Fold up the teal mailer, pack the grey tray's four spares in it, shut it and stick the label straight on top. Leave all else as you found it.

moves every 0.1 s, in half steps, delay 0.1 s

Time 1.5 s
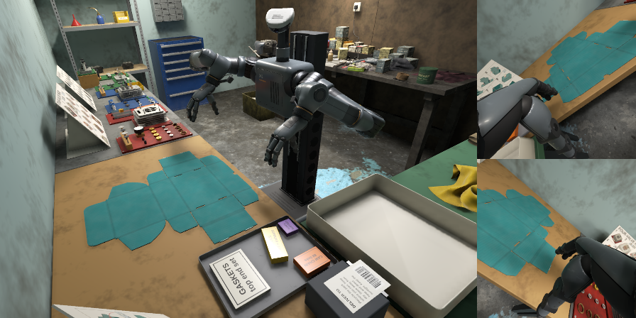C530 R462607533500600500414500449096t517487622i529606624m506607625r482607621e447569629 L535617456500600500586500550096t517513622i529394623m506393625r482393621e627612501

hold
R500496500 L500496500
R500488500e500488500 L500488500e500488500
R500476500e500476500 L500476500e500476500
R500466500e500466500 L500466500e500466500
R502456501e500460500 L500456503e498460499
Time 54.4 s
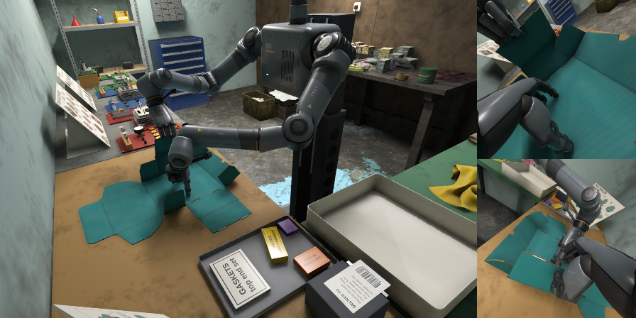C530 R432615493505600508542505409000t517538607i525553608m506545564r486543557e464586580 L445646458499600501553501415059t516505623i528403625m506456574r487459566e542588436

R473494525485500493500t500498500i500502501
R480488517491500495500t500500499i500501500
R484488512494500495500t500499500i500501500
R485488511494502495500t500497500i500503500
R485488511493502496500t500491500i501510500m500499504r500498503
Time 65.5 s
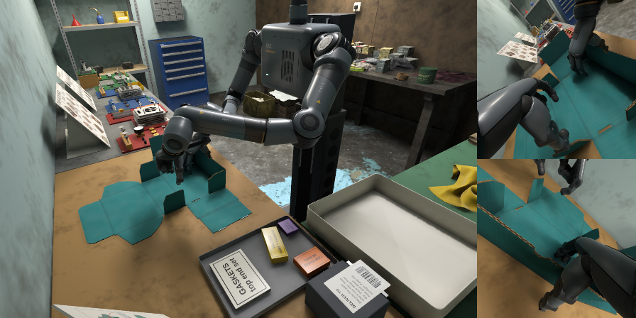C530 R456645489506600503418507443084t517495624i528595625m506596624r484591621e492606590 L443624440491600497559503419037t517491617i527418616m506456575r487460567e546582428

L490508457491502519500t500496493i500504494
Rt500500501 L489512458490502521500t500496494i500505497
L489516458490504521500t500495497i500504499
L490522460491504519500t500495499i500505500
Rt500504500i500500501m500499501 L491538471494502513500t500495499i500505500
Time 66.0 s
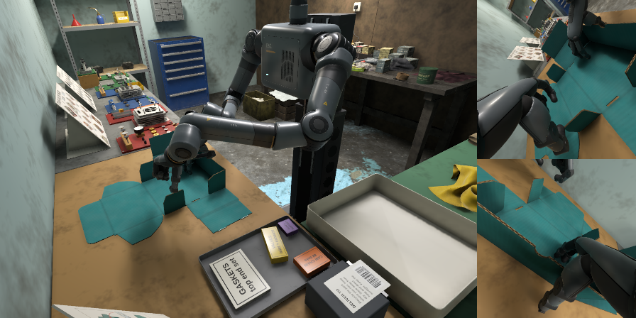C530 R456645489506600503418507443085t517494624i528595625m506596624r484591621e492606590 L440625428471595488556507417028t517485608i527424609m506456575r487460567e551583426

Rt500508501i500498501m500498501 L493554483496500507500t500496500i500505500
L495548493t500496500i500504500
L497534497i500505500
Rt500502500 L496528499t500497500
Rt500499500m500499501 L496526499t500497500i500503500
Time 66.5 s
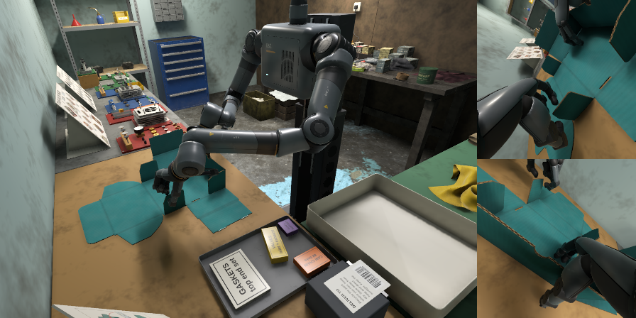C530 R456645489506600503418506443078t517500625i528594625m506596624r484591621e492606590 L439635424464592486555508417018t517479608i526431609m506456575r487460567e552586428

Rt500498500i500501500 L497518497t500497500
Rt500497500m500500501 Lt500497500
L497510497t500500499i500501500
Rt500502500i500499500m500499501 Lt500497498i499505498m500500499r500500498
Rt500505501m500498501 Lt501491497i499510496m500500497r500500497
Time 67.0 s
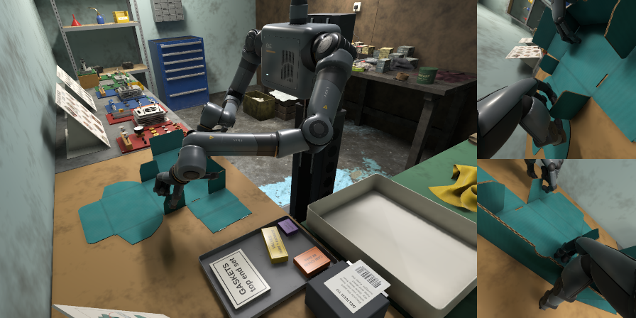C530 R456645489505600503418506443082t517497624i528594625m506596624r484591621e492606590 L439637424464592485555508417013t518475608i526434609m506456573r487460567e552587429

Ri500498500 Lt502485495i499515493m500500497r500500497
Lt501485495i499513494m500500497r500500497
Rt500501500i500499500 Lt500491498i499506498m500500497r500500497
Rm500499501 Lt500495499i500503500m500500497r500500497
Rt500499500 Li500504500m500500497r500500497
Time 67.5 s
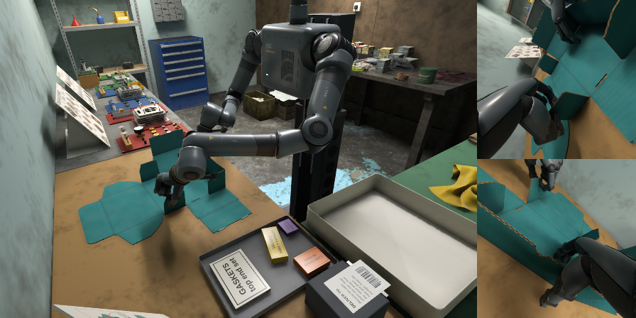C530 R456645489505600503418506443078t517500625i528594625m506596624r484591621e492606590 L439638424464592486555508417000t519464605i525446604m506456569r487460563e552587429

Rt500499500i500501500 Lt500497499i500504500m500500497r500500497
Rt500498500m500500501 Li500505500m500500497
Lt500496499r500499498
Lt500491496i499509496m500499499
Rt500503500i500499500m500499501 Lt501485493i499513492r500499499
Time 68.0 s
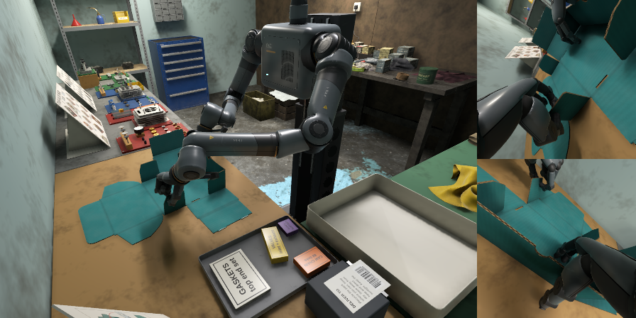C530 R456645489506600503418506443082t517497624i528594625m506596624r484591621e492606590 L439637425464592486555508417000t518464606i525447607m506456564r487459558e552587429

Rt500504500i500498500m500498501 Lr500499499
Rt500504500 Lt502484492i499514491m500500499r500499499
Rt500502500 L504502498496502505500i499515490r500499499
Rt500499500i500500501m500499501 L519490509490502512500r500499499
Rt500498500i500501500m500500501 L533484520484500518500
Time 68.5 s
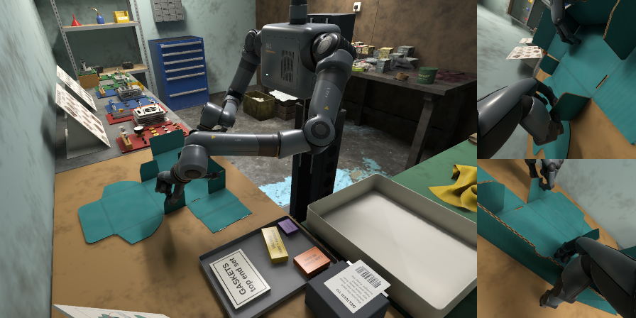C530 R456645489506600503418507443078t517500624i528594625m506595624r484591621e492606590 L440636425462591484555508417000t518464607i524447608m506455563r487458557e554588429

Rt500497500 L540486527481502525500
R502530507 L543492530479502527500
Rt500499500m500501501 L543496530479502527500
Ri500503500 L542506531478502528500i499516487
L541514533478502528500
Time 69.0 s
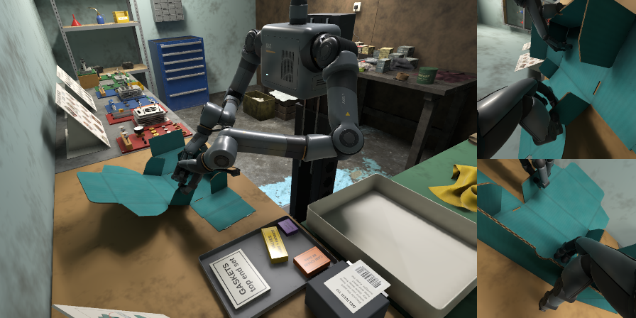C530 R457645488506600503419507442081t516496624i528593625m506595624r484591621e492606590 L449631431443576470553507416000t517463606i524447609m506456563r486457556e575595430

Rt501500500 L539524531479502527500
L539532528479502527500
R499530504t501501500i500502500 L534538525479502524500
Rm500500501 L528542522482502521500t504486494i499517486
Rt500502501i500501500 L518538513487502515500
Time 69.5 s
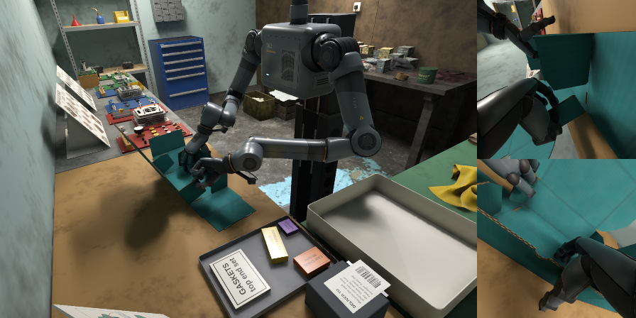C530 R457645489506600503419507442083t517495624i528594625m506596624r484591621e492606590 L460633439423547457551505414000t517463606i524447609m506456563r486457556e594602441

R497532503 L506528502
L497520497
Rt501505501i500499500m500499501
R499532504t501506501m500498501
L494522498
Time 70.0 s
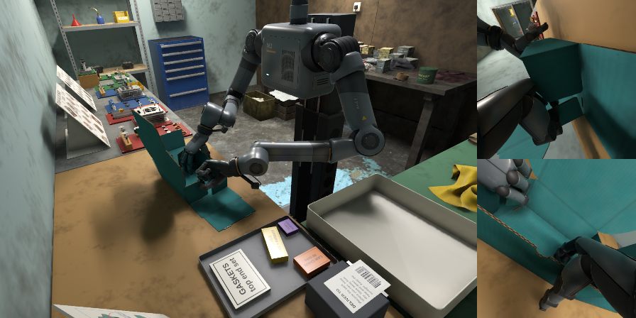C530 R457645489506600503419506442080t516498625i528593625m506596624r484591621e492606590 L462635440420541455551505414000t517463606i524448608m506456563r486457556e598603445

L494526498
L495528496
Rm500499501 L494530495t503484491i499514490
Rt500499499 L494532495
R499534504t500498499i500501500
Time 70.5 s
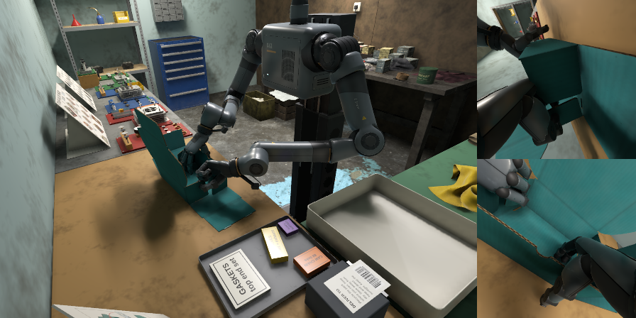C530 R457645489506600503419506442077t517501625i528593625m506596624r484591621e492606590 L462635440420541456551506414000t516464606i524448607m506456563r486457556e598602445

Ri500499500 L494530495
Ri500501500m500500501r499506500
Ri500502500
Rt500499500i500500501m500498501r500497500
Ri500502500m500501501r500502500
